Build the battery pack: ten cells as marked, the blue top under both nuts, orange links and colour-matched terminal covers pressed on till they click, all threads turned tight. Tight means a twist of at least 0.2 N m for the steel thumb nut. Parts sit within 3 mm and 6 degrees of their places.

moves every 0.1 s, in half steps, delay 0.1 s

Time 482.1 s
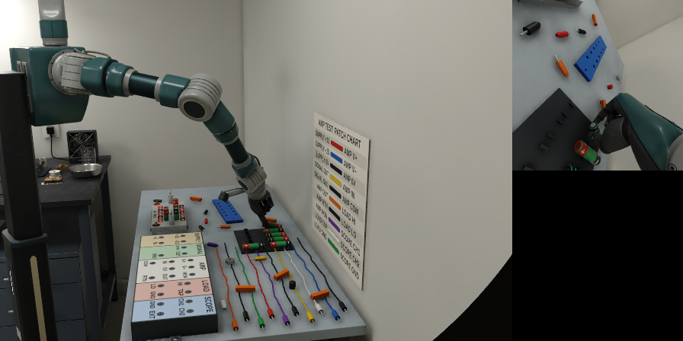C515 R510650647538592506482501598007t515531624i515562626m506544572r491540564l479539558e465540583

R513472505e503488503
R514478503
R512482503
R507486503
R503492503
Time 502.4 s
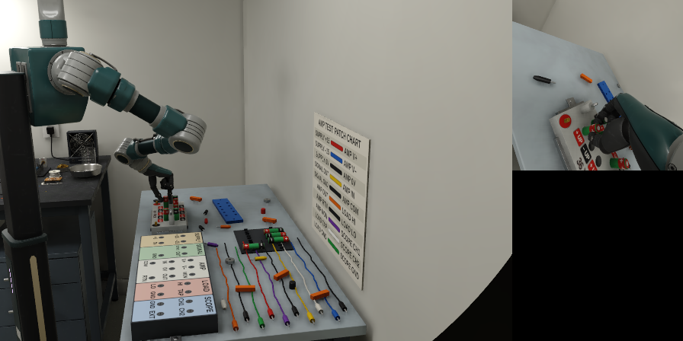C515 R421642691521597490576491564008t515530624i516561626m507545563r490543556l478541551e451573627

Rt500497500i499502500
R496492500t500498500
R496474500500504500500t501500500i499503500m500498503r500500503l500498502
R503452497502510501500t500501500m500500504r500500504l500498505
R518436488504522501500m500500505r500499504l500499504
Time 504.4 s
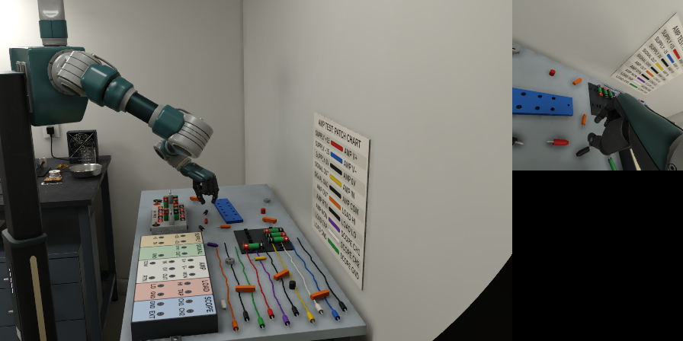C515 R464635657515599495594485470011t515529624i515565625m506543574r490540566l478539560e457568593

R559512454509538499500e499492465
R560512453507538498500
R561512455507536498500
R559512454507536498500
R559512454510538497500
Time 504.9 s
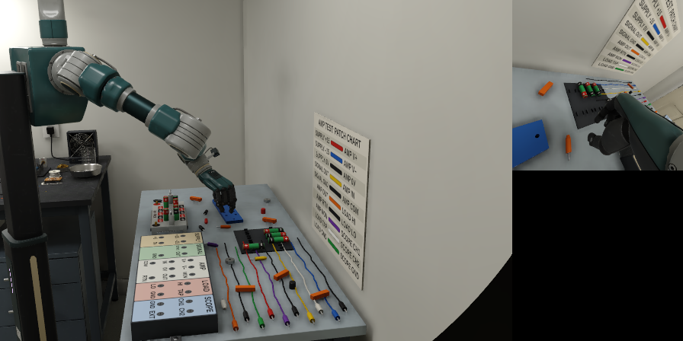C515 R480639645514599498579488439011t515529624i515565625m506543574r490540566l478539560e457566585

R559512454510538497500
R559512454509536499500e501490486
R559510454507536498500
R561510455507538498500
R559512454507538498500
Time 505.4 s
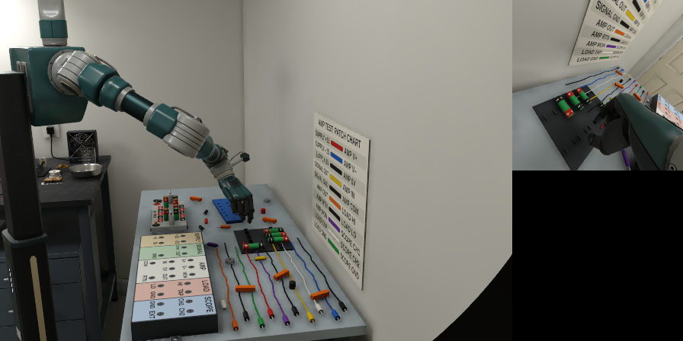C515 R496642633515599501553493416011t515529624i515565625m506543574r490540566l478539560e456565580

R559512454510536497500
R556512456510534497500
R548514461507532498500
R538514470504526500500e503502514
R524516482503518499500e502502516
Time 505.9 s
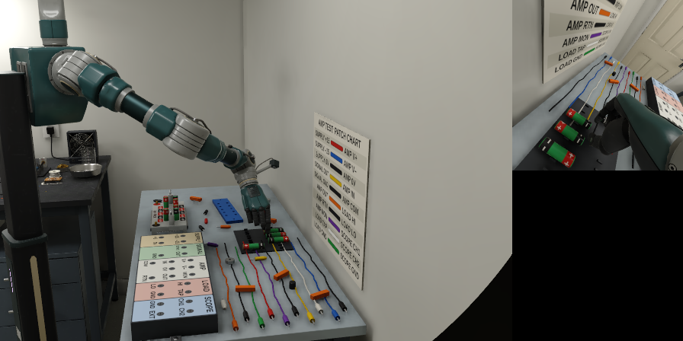C515 R511646621517599504524499403011t515529624i515565625m506543574r490540566l478539560e456565580

R513516490503510499500
hold
R499502497
hold
hold
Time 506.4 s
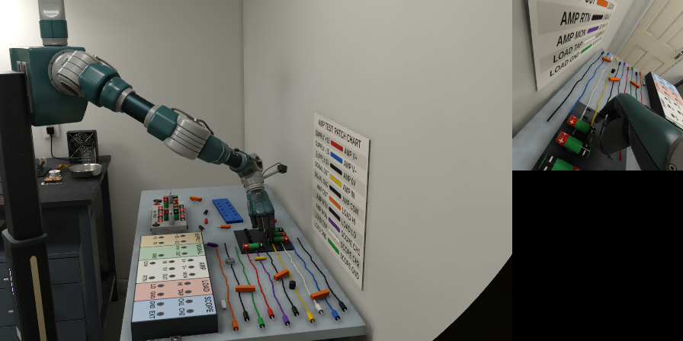C515 R514649619517598504518501402011t515529624i515565625m506543574r490540566l478539560e456566582

R497504501499500497500
R497510501
R497514501
R497516501
R496514500
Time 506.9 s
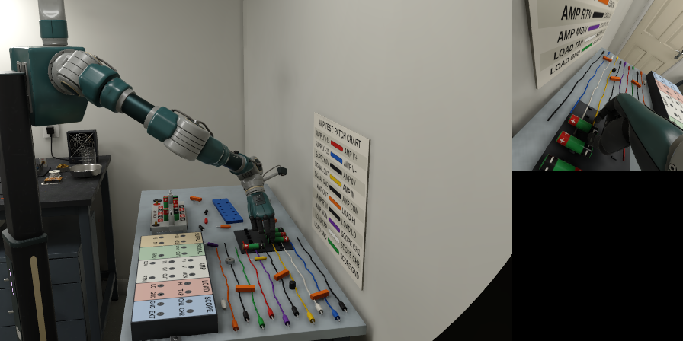C515 R514651619518598503518500402011t515529624i515565625m506543574r490540566l478539560e456567584

R496510499
hold
hold
hold
Rt500505500i500496500
hold
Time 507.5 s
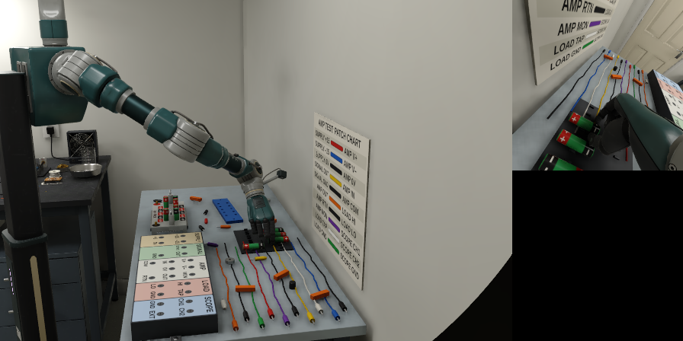C515 R514653619518598503518500402011t515529624i515565625m506543574r490540566l478539560e455568585

Rt500505500i500496500
Rt500501500i500499500
Rt500502499i500498499m500500499r500500499l500500499
hold
Rm500500498r500500498l501500498
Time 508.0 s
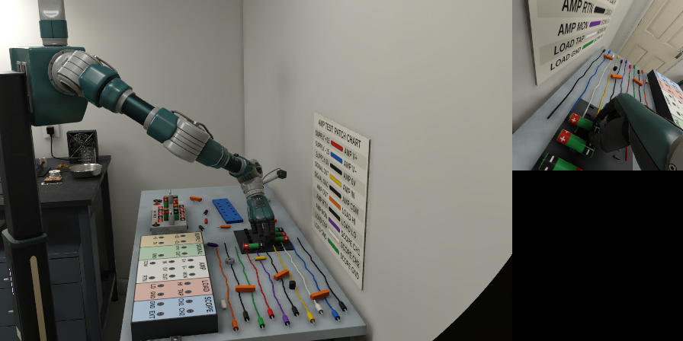C515 R514653619518598503518500402007t515531625i515562625m506544574r490540565l478539559e455568585

R496498500501498498500i500499500
R496494500501496498500
R497488501501498496500
R500482500501500492500
R501474503503500488500
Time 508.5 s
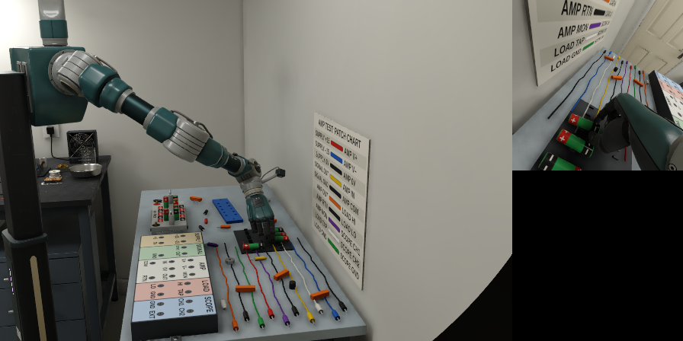C515 R514652619520598504519500402007t515532624i515563625m507544572r490540564l479539557e455568583

R504470501503500486500
R507470503504500484500
R510474502504500484500
R511478504503500486500
R512482503503500488500
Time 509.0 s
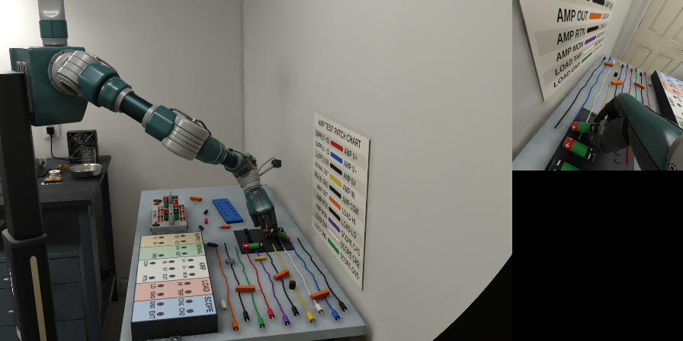C515 R517645620533594507520501402007t515532624i515563625m507544572r490540564l479539557e455566579

R509486504502500490500
R504490501
hold
hold
hold
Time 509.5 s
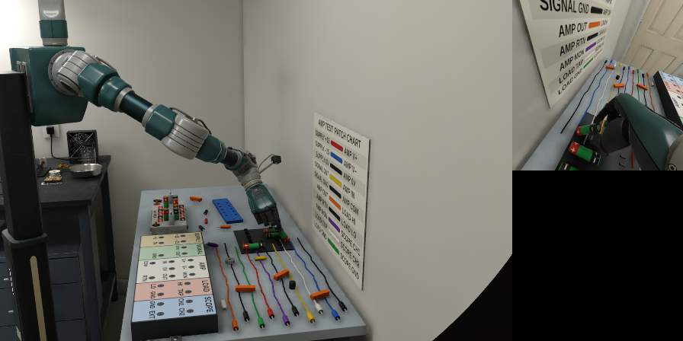C515 R519643620538592508520500402006t515532624i515563625m507544572r490540564l479539557e455565578

Rt501505499i501495499m500500498r500501499l500500499
R497496501t501506499i501494499m500500497r500501498l500501498
R496476500498496499500i501494498m500500497r500500497l500500498
R491454505497492501500t501506498i501494498m500500497r500500497l500500498
R475446514495480502500t501507498m500500497l500501498e507472477
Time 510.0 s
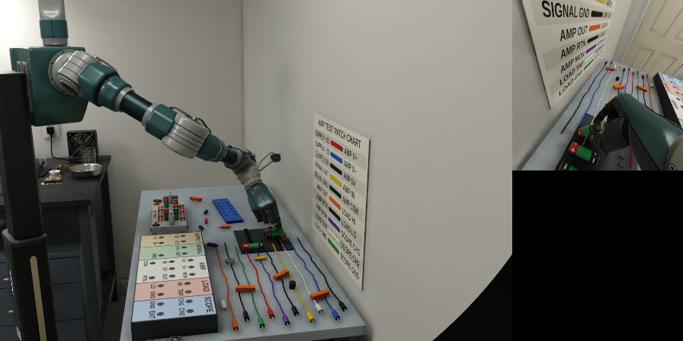C515 R519640620538592508521500402005t515532624i516561625m507544569r490540561l479540556e455564578

R456452524490470503500m500500497r500501498e507470477
R443466531488464504500i501493498r500501498l500501498
R441478535486464503500t501509498i501492498m500501498r500501498
R440488537486464503500t501510497i501490497m500501498r500501498l500501498
R440492537486464503500t501511497i501489497m500501498r500501498
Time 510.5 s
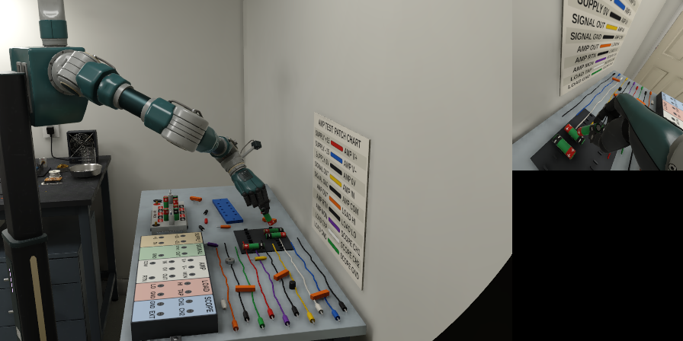C515 R508631628532594508548491413005t515533624i516561625m507545565r490541558l478541553e456559573

R439494536486464503500t501507498i501493498
R439494536488464504500t501506499i501494499
R439494536488464504500i501494498m500499501
R441494535486464503500r500500501l501499501e505498510
R441494535486464503500
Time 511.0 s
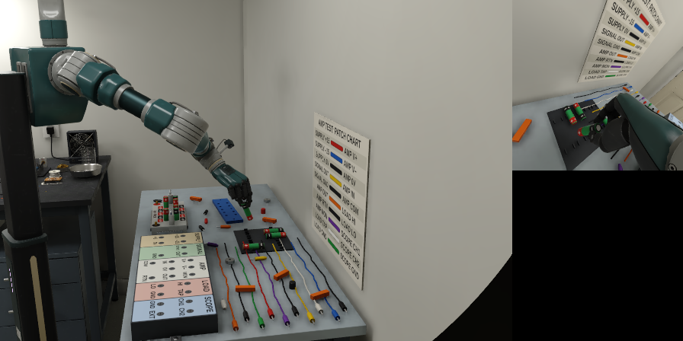C515 R492630637527596506574484434005t515533625i516561625m507545564r490542557l478542552e456560573

R440492537486464503500
R439494536488464504500
R439494536488464504500
R439494534486464503500
R440492537486464503500e506502524
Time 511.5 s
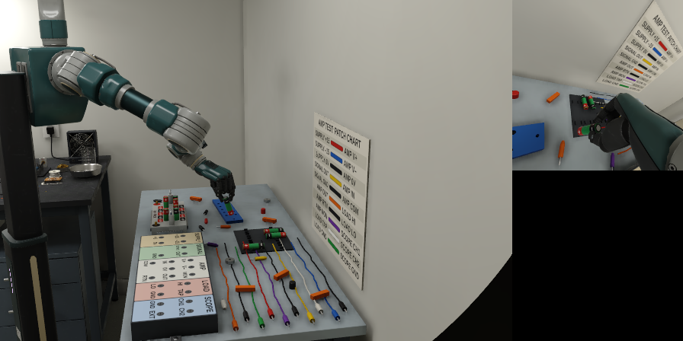C515 R477628647522598502591480464005t515533625i516561625m507544565r490542558l479541552e457561577

R440494537486464503500e507500526
R439494536488464504500e507500526
R439494536488464504500
R439494536488464504500
R439494536486464503500
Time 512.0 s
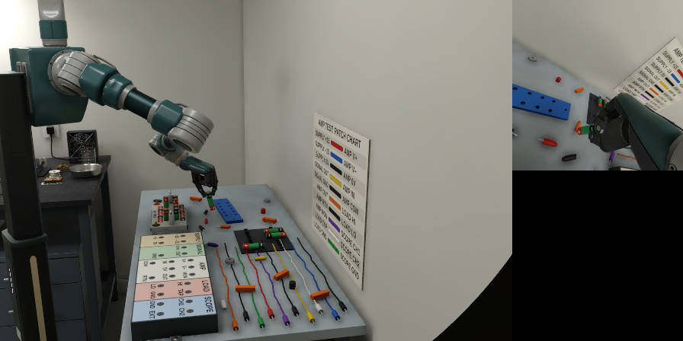C515 R462627656519598497598481498005t515533625i516561625m507544565r490542558l479541552e459562585

R439494536486464503500
R440494537488464504500e504500538
R439494536488464504500
R439494536488464504500
R439496536486464503500
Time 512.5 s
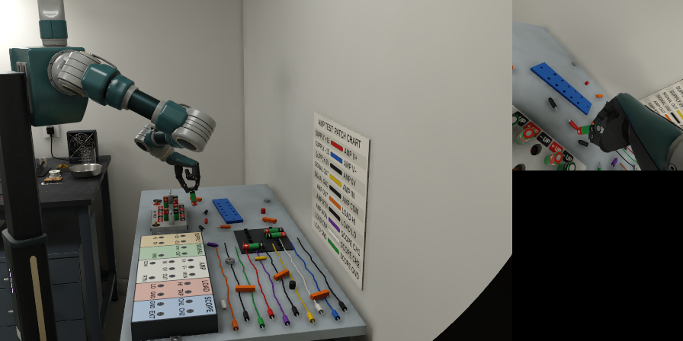C515 R446626666518598491594486532005t515533625i516561625m507544565r490542558l479541552e460564595

R439500536486464503500
R441508535488464504500e499500547
R452522528490468503500
R464534520491476501500t502508498
R479538509496484500500t502507498
